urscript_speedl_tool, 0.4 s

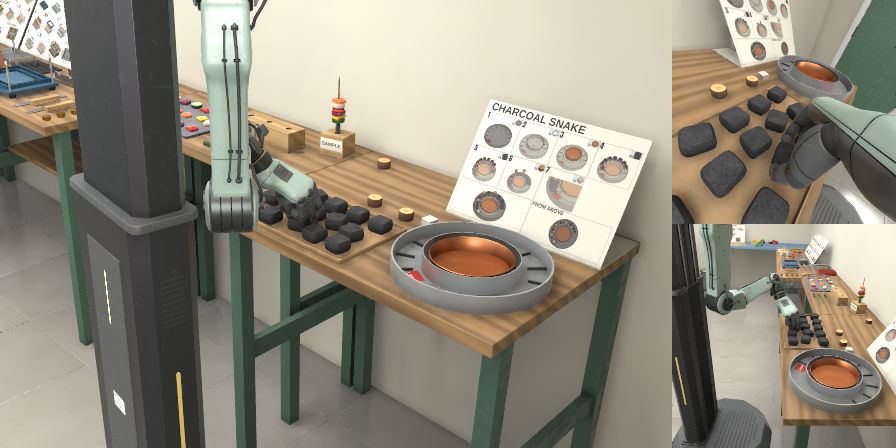R -61 803 1729, 15 94 31, 90 0 -43, 24, tips 20 26 148, 21 86 150, 8 53 85, -13 48 76. Base. Camera 836, 1 43 90, 100 -3 0

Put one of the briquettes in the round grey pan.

speedl(in_tool([0.039, 0.046, -0.090, -0.01, 0.00, 0.04]), a=5)
rq_move(234)
set_thumb([-0.002, -0.011, 0.005])
set_index([-0.003, 0.012, 0.005])
set_middle([0.000, 0.000, -0.014])
set_ring([0.000, 0.003, -0.010])
set_base([0.000, 0.000, 0.000])
